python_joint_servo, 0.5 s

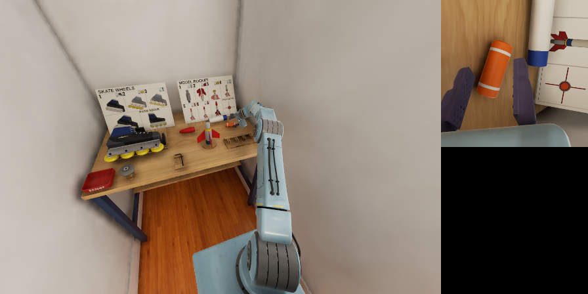R joints 27 66 9 43 28 67 -5, 816 -192 85, 59 51 -62, 59 26 77, 44. Torso joints 383. Camera 19 158 617, 70 -24 -67, -32 -95 0
arm.servo_j([0.476, 1.144, 0.158, 0.748, 0.494, 1.167, -0.079])
arm.gripper.move(0.044)
torso.move(0.383)

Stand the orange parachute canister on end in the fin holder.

arm.servo_j([0.455, 1.174, 0.163, 0.610, 0.147, 1.323, -0.771])
